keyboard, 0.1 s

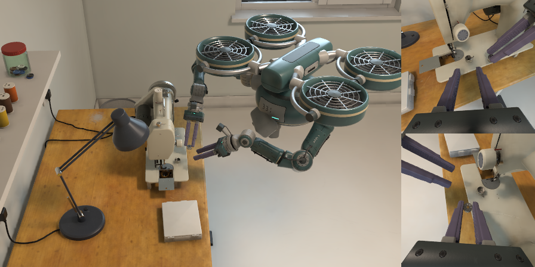R -45 1290 1688, -16 74 -65, -97 -1 23, 19. L -9 1283 1608, -82 52 22, 26 0 97, 34. Camera 1396, 0 59 81, 100 0 0

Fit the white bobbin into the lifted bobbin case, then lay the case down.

R> d7 r3 w4 q2 x19 L> a13 f6 w3
